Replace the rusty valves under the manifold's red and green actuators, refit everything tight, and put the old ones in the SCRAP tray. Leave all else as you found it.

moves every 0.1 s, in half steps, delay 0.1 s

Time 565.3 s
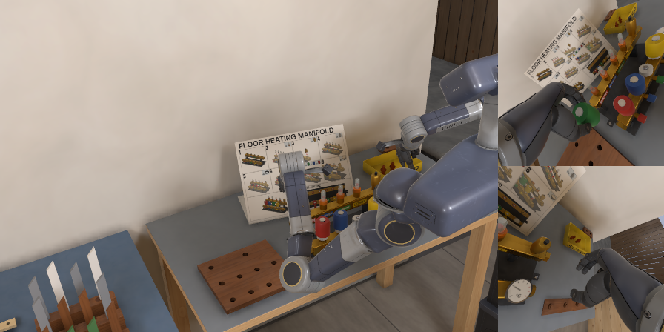C529 R623726636527596502493500600040t515519624i524574625m506574625r490540566l479539559e690657610 L525723588499600500495500400039t515480624i525427625m506427625r490457556l478458551e518719503

R558512537e556506476 L600492528
R540514523 L600494528
R519508511 L600496528
R506502501 L598500527
L594510525e522492551
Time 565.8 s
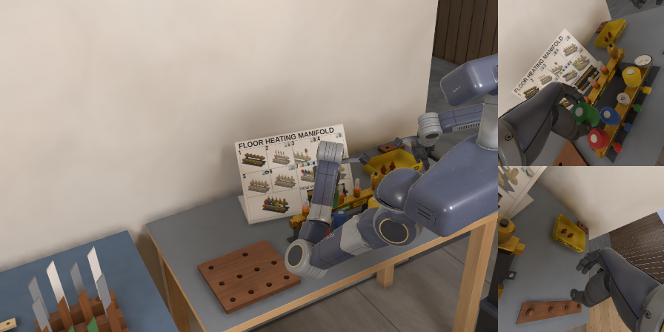C529 R635728643527596502493500600040t515519624i524574625m506574625r490540566l479539559e699658606 L550722596500600500495500400039t515480624i525427625m506427625r490457556l478458551e522718515

L586524523e525498541
R499498497 L565544518e528514516
L542560509e526526492
L519560502
L505550498
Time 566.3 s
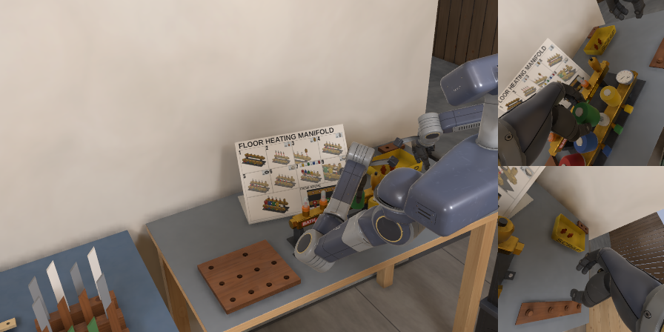C529 R635729643527596502493500600040t515519624i524574625m506574625r490540566l479539559e699658606 L571733602500600500495500400039t515480624i525427625m506427625r490457556l478458551e530722521

L499526497
L499508497i496520495m500518494
hold
hold
hold
